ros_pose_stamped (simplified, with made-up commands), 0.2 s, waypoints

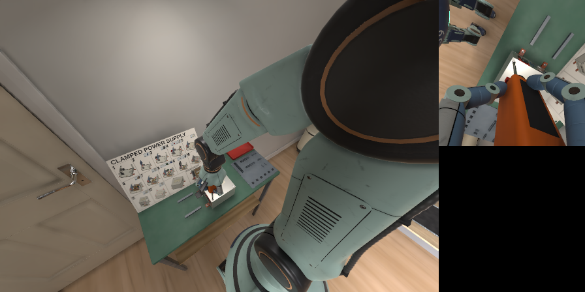R 280 27 224, 2 1 -100, 100 0 2, 33, tips 0 -14 143, 26 15 145, -25 14 145. Base. Camera 33 165 769, 56 -39 -73, -57 -82 0
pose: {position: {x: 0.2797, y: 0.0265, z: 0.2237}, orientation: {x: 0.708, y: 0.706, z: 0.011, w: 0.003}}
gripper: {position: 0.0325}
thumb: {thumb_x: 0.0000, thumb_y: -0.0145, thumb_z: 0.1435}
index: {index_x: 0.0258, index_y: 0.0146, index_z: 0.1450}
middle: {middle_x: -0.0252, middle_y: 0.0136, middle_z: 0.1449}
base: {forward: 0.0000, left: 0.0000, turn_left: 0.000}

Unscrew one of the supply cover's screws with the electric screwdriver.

pose: {position: {x: 0.2783, y: 0.0265, z: 0.2181}, orientation: {x: 0.708, y: 0.707, z: 0.007, w: -0.001}}
gripper: {position: 0.0176}
thumb: {thumb_x: 0.0000, thumb_y: 0.0093, thumb_z: 0.1283}
index: {index_x: -0.0103, index_y: -0.0057, index_z: 0.1222}
middle: {middle_x: 0.0110, middle_y: -0.0064, middle_z: 0.1213}
base: {forward: -0.0002, left: 0.0001, turn_left: 0.000}
